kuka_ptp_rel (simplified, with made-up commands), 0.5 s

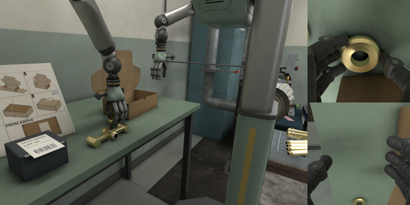R joints 90 45 -115 111 -67 -8 63, 455 -227 164, 0 0 -100, -2 100 0, 75, tips 0 -47 145, 23 45 147, 0 45 146, -23 45 146. L joints 76 35 -122 98 -52 -16 -39, 430 203 25, -1 0 -100, 99 -16 -1, 53, tips 0 37 145, 23 -23 147, 0 -33 146, -23 -25 146. Torso joints 886. Base. Camera -156 791 336, 52 -81 -28, -84 -55 2

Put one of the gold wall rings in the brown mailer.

R: PTP_REL {A1 -0.02, A2 0.01, A3 -0.01, A4 0.08, A5 0.01, A6 -0.07, A7 0.05}
R: GRIP(74.1)
L: PTP_REL {A1 2.84, A2 2.15, A3 1.05, A4 4.22, A5 -3.01, A6 0.32, A7 1.79}
L: GRIP(37.7)
